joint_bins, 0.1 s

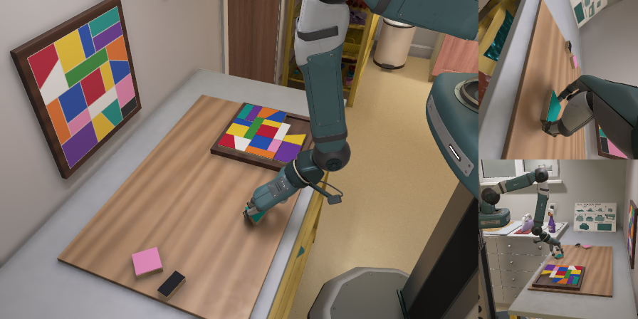R joints -1 65 129 -59 -42, 473 -7 34, 26 -40 -88, 84 54 0, 33, tips 16 14 124, 15 79 125, 6 45 65. Torso joints 763. Base. Camera 492 621 746, 3 -75 -66, -100 -5 0

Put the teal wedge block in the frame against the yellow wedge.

128 124 131 129 128 49 128 128 128 128 128 128 128 128 128 128 128 128 128
